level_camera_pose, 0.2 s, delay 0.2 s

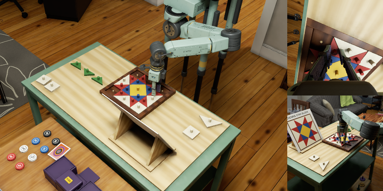R 92 1158 1255, 0 100 0, -36 0 -93, 24. Base. Camera 2038, 2 69 72, 100 -3 0
R523790564500600500464500407024 B500500500

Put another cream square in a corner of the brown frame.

R530779554500600500464500407024
